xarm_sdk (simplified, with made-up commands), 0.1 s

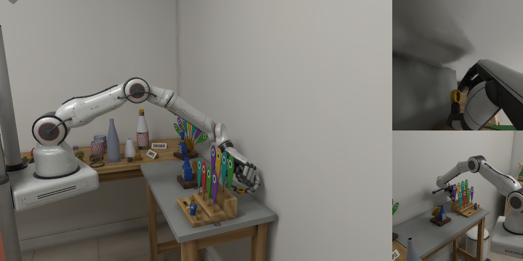R 640 -478 58, -44 -25 -86, 43 -90 4, 18, tips 24 39 154, 24 93 156, 9 63 90, -14 61 81, -31 59 74. Base. Camera -216 -1137 578, 66 72 -23, 74 -67 0
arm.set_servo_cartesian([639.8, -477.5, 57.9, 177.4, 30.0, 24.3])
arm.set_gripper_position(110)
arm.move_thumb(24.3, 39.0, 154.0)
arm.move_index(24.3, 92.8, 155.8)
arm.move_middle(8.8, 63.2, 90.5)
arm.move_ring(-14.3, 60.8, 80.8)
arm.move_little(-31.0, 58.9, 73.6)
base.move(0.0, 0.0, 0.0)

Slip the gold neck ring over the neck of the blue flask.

arm.set_servo_cartesian([645.4, -465.3, 105.7, 177.0, 30.4, 25.6])
arm.set_gripper_position(14)
arm.move_thumb(24.3, 44.0, 153.0)
arm.move_index(25.3, 87.8, 154.8)
arm.move_middle(8.8, 64.2, 89.5)
arm.move_ring(-14.4, 61.2, 80.4)
arm.move_little(-31.0, 58.9, 72.5)
